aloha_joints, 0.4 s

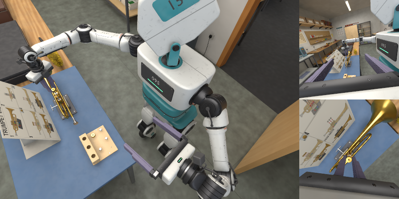R joints 85 64 -79 71 -94 95 -110, 503 -497 171, 0 0 -100, -90 -44 0, 24. L joints 30 45 13 120 -54 81 -31, 358 157 450, 10 -99 -13, -99 -9 -6, 128. Torso joints 387. Base. Camera 508 326 995, -40 -39 -83, -74 67 4
[0.527, 0.787, 0.227, 2.101, -0.936, 1.419, -0.542, 1.00, 1.487, 1.120, -1.382, 1.241, -1.639, 1.662, -1.913, 0.19, 0.387, 0.000, 0.000, 0.000]

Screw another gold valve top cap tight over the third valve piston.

[0.526, 0.787, 0.227, 2.101, -0.936, 1.419, -0.542, 1.00, 1.461, 1.124, -1.387, 1.246, -1.640, 1.632, -1.912, 0.00, 0.387, 0.000, 0.000, 0.000]
